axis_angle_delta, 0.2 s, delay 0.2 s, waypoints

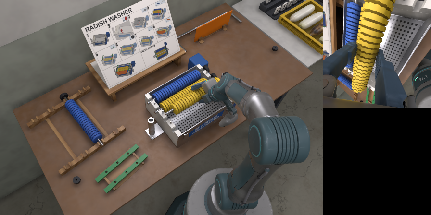R 430 -105 162, 45 7 -89, -88 -14 -46, 50. Base. Camera -78 342 1172, 46 -23 -86, -44 -90 0

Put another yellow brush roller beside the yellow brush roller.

position: -0.2 0.7 -2.0; rotation: -0.63 0.77 0.06 0.3; gripper: 4.1
base: 0.0 0.0 0.0
